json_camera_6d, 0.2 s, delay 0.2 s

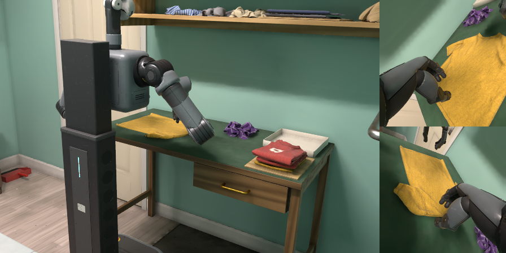R -66 -40 1943, -2 96 27, -12 -27 96, 40, tips 16 19 124, 26 75 125, 6 75 125, -15 75 121. L -278 -136 2150, 1 95 31, -84 18 -52, 38, tips 16 -20 124, 26 -74 124, 6 -74 124, -15 -74 121. Base. Camera 637, 3 -96 -29
{"right": {"position": [-0.066, -0.040, 1.943], "rotation": [-0.992, 0.011, -0.123, -0.121, -0.270, 0.955], "gripper": 0.040, "thumb": [0.016, 0.019, 0.124], "index": [0.026, 0.075, 0.125], "middle": [0.006, 0.075, 0.125], "ring": [-0.015, 0.075, 0.121]}, "left": {"position": [-0.278, -0.136, 2.150], "rotation": [0.544, 0.254, -0.799, -0.839, 0.175, -0.515], "gripper": 0.038, "thumb": [0.016, -0.020, 0.124], "index": [0.026, -0.074, 0.124], "middle": [0.006, -0.074, 0.124], "ring": [-0.015, -0.074, 0.121]}, "base": [0.000, 0.000, 0.000]}

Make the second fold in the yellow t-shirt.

{"right": {"position": [-0.081, -0.036, 1.939], "rotation": [-0.999, -0.028, 0.020, 0.027, -0.279, 0.960], "gripper": 0.040, "thumb": [0.016, 0.018, 0.124], "index": [0.026, 0.075, 0.125], "middle": [0.006, 0.075, 0.125], "ring": [-0.015, 0.075, 0.121]}, "left": {"position": [-0.345, -0.141, 2.161], "rotation": [0.691, 0.228, -0.686, -0.722, 0.197, -0.663], "gripper": 0.037, "thumb": [0.017, -0.020, 0.124], "index": [0.026, -0.074, 0.124], "middle": [0.006, -0.074, 0.124], "ring": [-0.015, -0.074, 0.121]}, "base": [0.000, 0.000, 0.000]}
